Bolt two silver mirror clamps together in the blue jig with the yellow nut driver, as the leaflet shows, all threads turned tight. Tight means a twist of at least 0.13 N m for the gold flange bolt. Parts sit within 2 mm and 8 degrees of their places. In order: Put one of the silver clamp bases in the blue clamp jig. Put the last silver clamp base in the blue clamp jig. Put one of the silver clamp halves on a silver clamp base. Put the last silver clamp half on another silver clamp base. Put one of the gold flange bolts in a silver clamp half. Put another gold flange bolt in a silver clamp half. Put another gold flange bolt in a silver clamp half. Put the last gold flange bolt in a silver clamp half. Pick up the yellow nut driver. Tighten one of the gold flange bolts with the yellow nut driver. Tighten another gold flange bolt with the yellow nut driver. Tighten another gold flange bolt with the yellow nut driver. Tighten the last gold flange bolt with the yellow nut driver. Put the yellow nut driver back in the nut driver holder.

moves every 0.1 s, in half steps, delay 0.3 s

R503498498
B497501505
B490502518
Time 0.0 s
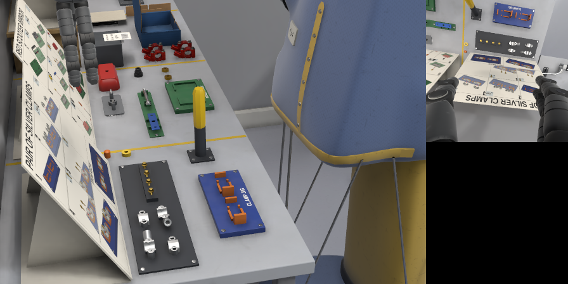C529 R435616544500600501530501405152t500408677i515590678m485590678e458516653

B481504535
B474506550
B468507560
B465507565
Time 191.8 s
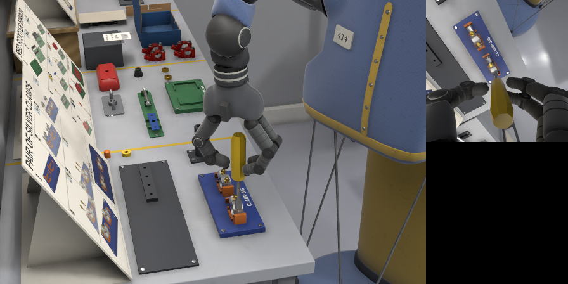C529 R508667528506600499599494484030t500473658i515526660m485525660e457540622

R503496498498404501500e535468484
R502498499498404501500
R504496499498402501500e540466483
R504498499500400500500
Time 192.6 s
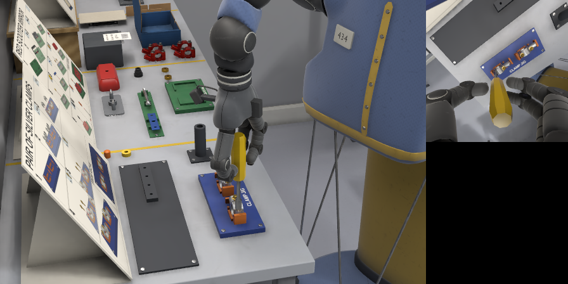C529 R508667528502600506526493596030t500473658i515526660m485525660e472527616

R503498500500400500500e543470494
R503498500500398500500
R506498501498396501500
R506496501498394501500e538472502
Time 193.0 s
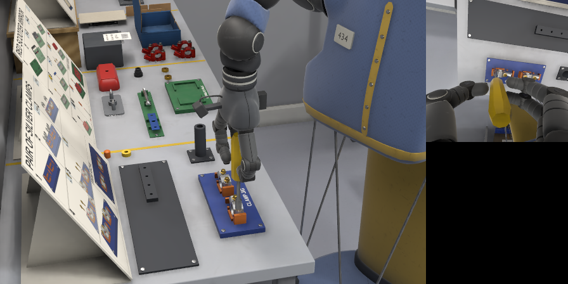C529 R508667528498600506462494592030t500473658i515526660m485525660e480521615

R503496500498396501500
R501498502500398500500e531476505
R503498500500400500500
R503498500500400500500
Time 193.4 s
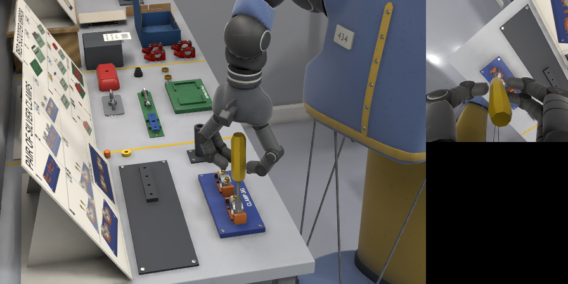C529 R508667528494600502408493539030t500473658i515526660m485525660e490514614

R503496500498400501500e521482509
R501496502499422498500t500509500i500492500m500492500
R503496500499462498500t500502500i500499500m500499500
Rt500507497i500494498m500494498
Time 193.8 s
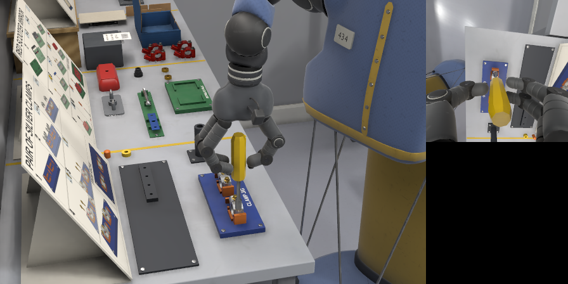C529 R508667528494600498406494466030t500473658i515526660m485525660e496509616

Rt500498500i500495500m500495500
Rt500497500i500496500m500495500
Rt500501499i500498499m500498499
Rt500511495i500495497m500495497
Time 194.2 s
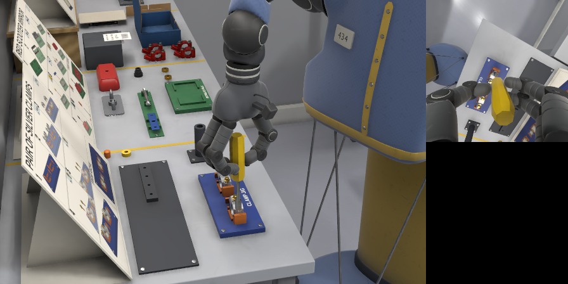C529 R508667528495600496418494442020t500478657i515521659m485520659e498507617

Rt500519491i500490494m500490494
R502500499t500517491i500488494m500488494
Rt500518491i500485493m500485493
R503502500
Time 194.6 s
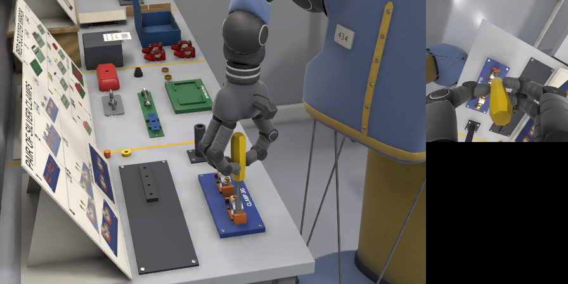C529 R508667528495600496418494443018t500479657i515519659m485519659e498507617

Rm500484492
Ri500484492
hold
hold
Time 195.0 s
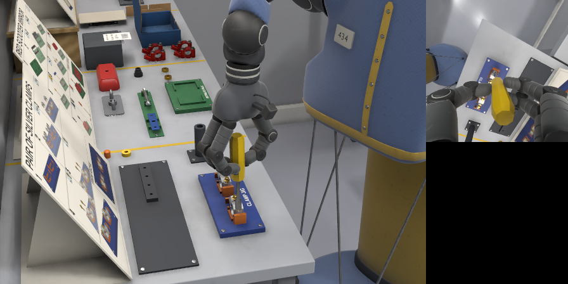C529 R508667528495600496418494443017t500480657i515520660m485519660e498507617

R502502499501540502500e458528496
R503502498501582502500
R502502499502602499500
R504504499502602499500
R504504499501602502500e469528485
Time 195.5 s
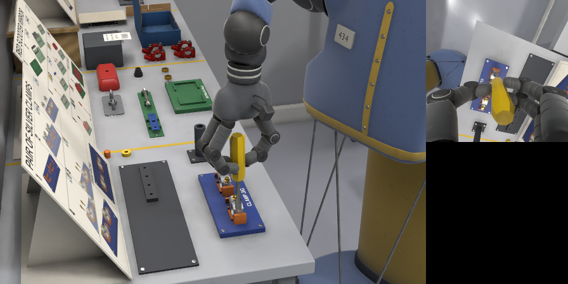C529 R508666528494600498405494468017t500480657i515520660m485519660e492511617

R504504499501602502500
R503504498502604499500e467532489
R500504500502606499500
R500504500502606499500
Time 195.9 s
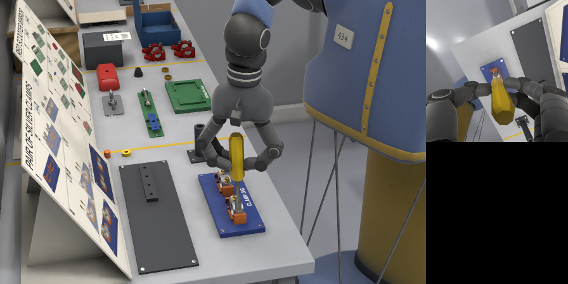C529 R508666528494600502409494542017t500480657i515520660m485519660e485516615

R502504499500604500500e455538496
R502504499501602502500
R503504500503602500500
R503504500502602499500e453544507
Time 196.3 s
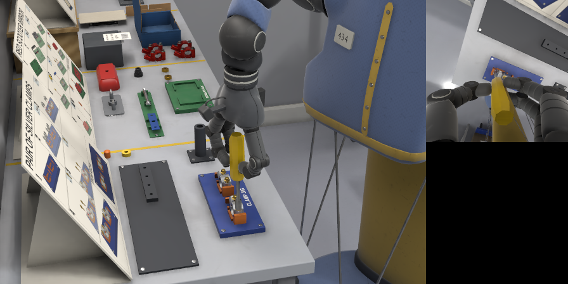C529 R508666528498600505464494593017t500480657i515520660m485519660e477523615

R501504502500602500500
R501504502500602500500e454542511
R501504502500602500500
R501504502502600499500e457542512
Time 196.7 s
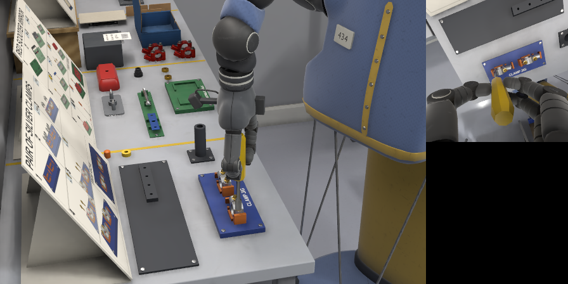C529 R508666528502600506528494596017t500480657i515520659m485519660e470529616

R503504500502600499500
R503504500501600502500e464538511
R503504500500590500500
R504504502500554500500
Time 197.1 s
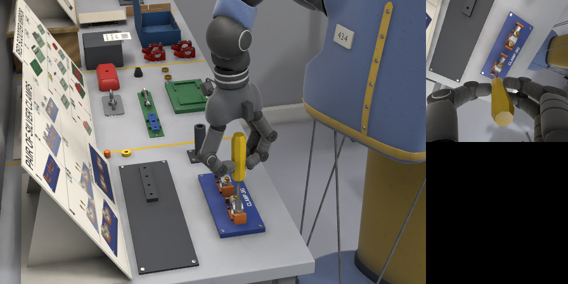C529 R508666528506600503589493544017t500480657i515520659m485519660e459538619

R503504500500520500500
hold
hold
hold
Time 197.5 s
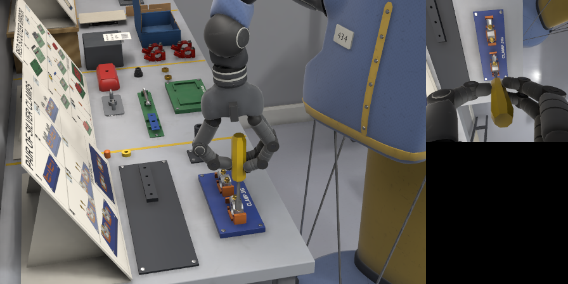C529 R508666528506600500600494505017t500480658i515518659m485520660e455543621

R503504500501496502500t500514493i500489495m500485493
R503504500501488502500t500510495i500493497m500490495
Rt500503499i500497499m500496499
R503504500500498500500t500499500i500501500m500501500
Rt500498500i500502500m500502500
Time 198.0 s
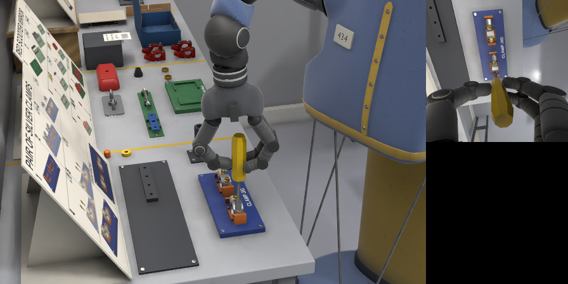C529 R508666528506600500600494506017t500480658i515518659m485520660e455542621

Rt500497500i500503500m500503500
R503502500
hold
Ri500501500
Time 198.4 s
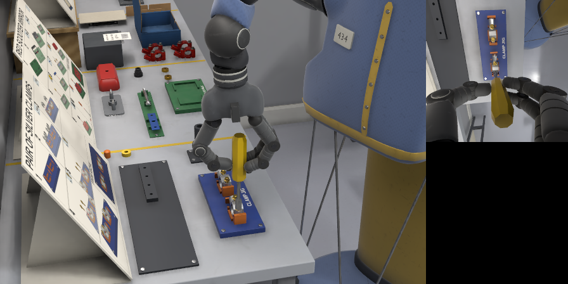C529 R508667528506600501599494510020t500478658i515519659m485521660e456542621

R503498500500498500500
R503498500500488500500t500499501e506494498
R503500500500478500500t500504501i500497501m500496500
R503498500500484500500t500502500i500500501m500499499
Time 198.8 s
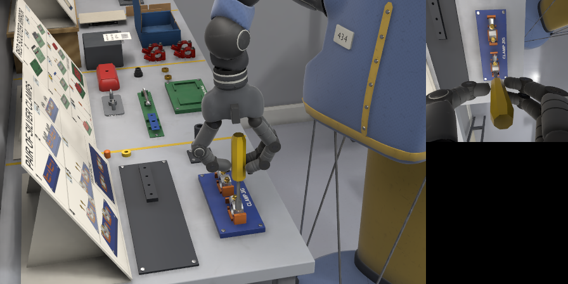C529 R508667528506600501599494510024t500476657i515522659m485523660e456543621

Rt500503499i500498500m500497499
Rt500499500m500499500
Rt500501499i500498499m500498499
Rt500503499i500497499m500497499
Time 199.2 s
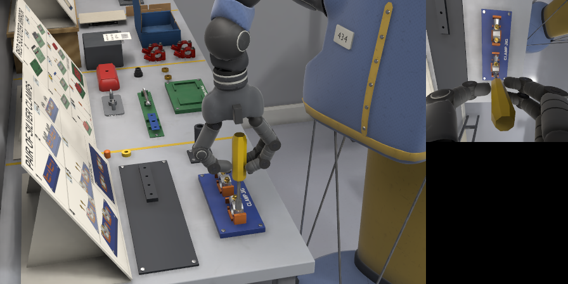C529 R508667528506600501598493520021t500478658i515521660m485521660e457541620

R504498499500498500500t500505498i500497499m500496499
R503498498500492500500
R502498499500488500500i500497499m500496499
R503494500
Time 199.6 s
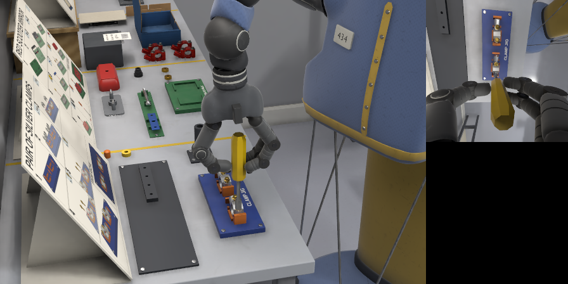C529 R508667528507600501598493520020t500478658i515520660m485521660e457541620

R503490500
R503484500t500504499i500497499
R504480499501492502500
R504482499500458503500
